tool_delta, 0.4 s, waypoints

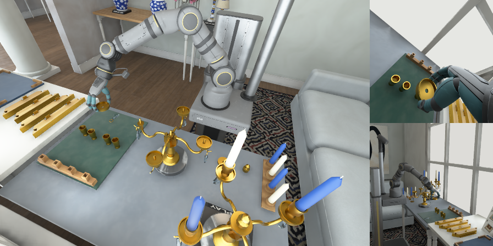R -312 472 563, 0 100 -1, -57 0 -82, 49, tips 13 10 104, 20 71 105, 5 71 105. Base. Camera 656, 5 70 71, 100 -7 0

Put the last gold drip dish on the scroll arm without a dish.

R651481454501502476485t501510499i499495500m500494499 B500500500
